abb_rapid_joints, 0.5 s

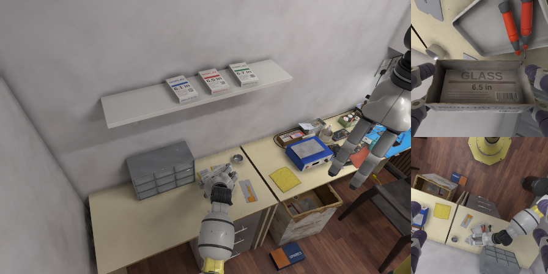R joints 162 17 -114 71 -25 115 144, 443 -149 790, 0 0 -100, 0 100 0, 202, tips 29 -117 235, 29 116 235, -29 116 235, -29 -116 235. L joints 69 6 -65 66 -126 51 133, 990 -160 107, 53 -54 -65, 34 84 -43, 158, tips 29 93 235, 29 -91 235, -29 -91 235, -29 93 234. Torso joints 570. Camera 420 519 1345, 50 -50 -71, -71 -71 1
T_ROB_R: MoveAbsJ [162.4,16.8,-113.9,70.5,-25.5,115.2,143.6], vmax, fine, tool0;
T_ROB_R: g_MoveTo 201.7;
T_ROB_R: Set_thumb [29.5,-116.6,234.7];
T_ROB_R: Set_index [29.5,116.4,234.7];
T_ROB_R: Set_middle [-29.5,116.4,234.7];
T_ROB_R: Set_ring [-29.5,-116.4,234.7];
T_ROB_L: MoveAbsJ [69.1,5.9,-65.4,65.8,-125.6,51.1,133.2], vmax, fine, tool0;
T_ROB_L: g_MoveTo 157.8;
T_ROB_L: Set_thumb [29.5,92.8,235.1];
T_ROB_L: Set_index [29.5,-90.6,235.0];
T_ROB_L: Set_middle [-29.5,-90.7,234.8];
T_ROB_L: Set_ring [-29.5,92.6,234.4];
Set_torso [569.8];

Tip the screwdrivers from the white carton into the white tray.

T_ROB_L: MoveAbsJ [75.3,1.8,-68.9,61.4,-125.1,60.2,128.9], vmax, fine, tool0;
T_ROB_L: g_MoveTo 142.9;
T_ROB_L: Set_thumb [29.5,74.7,236.3];
T_ROB_L: Set_index [29.5,-59.6,236.0];
T_ROB_L: Set_middle [-29.5,-63.7,235.8];
T_ROB_L: Set_ring [-29.5,61.5,236.3];
